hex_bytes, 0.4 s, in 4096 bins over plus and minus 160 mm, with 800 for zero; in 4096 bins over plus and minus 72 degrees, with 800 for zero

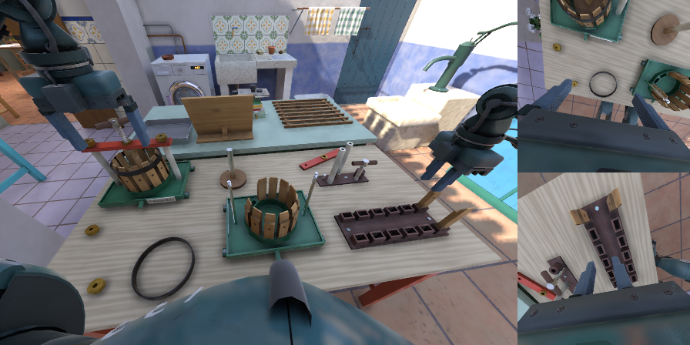R 462 329 319, 0 100 -1, -2 -1 -100, 31. L -293 190 295, -1 100 -2, 99 1 14, 110. Base. Head 7 43. Camera 509, 0 68 73, 100 0 0

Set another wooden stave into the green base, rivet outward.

B366B483E7FF804735B7F800800800800800800000800800800800800
